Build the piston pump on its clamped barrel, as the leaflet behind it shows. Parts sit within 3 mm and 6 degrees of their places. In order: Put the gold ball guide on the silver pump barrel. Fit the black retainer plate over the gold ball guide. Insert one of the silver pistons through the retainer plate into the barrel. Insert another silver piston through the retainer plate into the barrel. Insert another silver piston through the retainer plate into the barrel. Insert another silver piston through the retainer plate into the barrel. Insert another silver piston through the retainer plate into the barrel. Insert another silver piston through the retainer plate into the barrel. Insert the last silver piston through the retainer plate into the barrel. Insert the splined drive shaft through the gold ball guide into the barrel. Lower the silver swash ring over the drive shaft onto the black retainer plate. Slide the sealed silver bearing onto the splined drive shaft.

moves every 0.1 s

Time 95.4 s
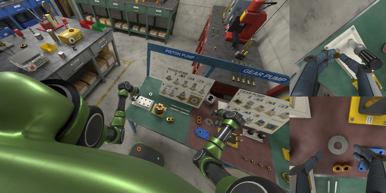C558 R647706321500600500476500403076t500453645i512547647m488546647e579651245 L477704373501600500591500542007t500512646i512488647m488488647e454656280

Lt500500499i500506500m500506500
Li500506500m500501500
Lt500494497i500503498m500504498
Lt500490497i500502498m500503498
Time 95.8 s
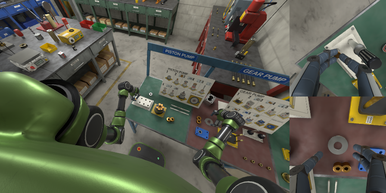C558 R647706321500600500476500403076t500453645i512547647m488546647e579651245 L476703373501600500591500542004t500512645i512492647m488491647e454656280

Li500503498m500504498
Lt500493498i500504498m500505498
Lt500493497i500506497m500507497
Lt500492497i500507497
hold
Lt500490496i500508497m500509497
hold
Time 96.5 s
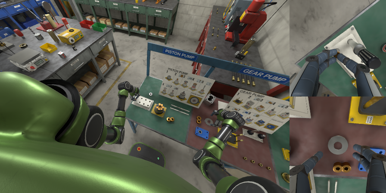C558 R647706321500600500476500403076t500453645i512547647m488546647e579651245 L477703374501600500591499542000t500507645i512490647m488490647e454656280

L499497499t500489495i500510496m500510496
L499489499
L503477498t500487494i500511495m500512495
L510463496
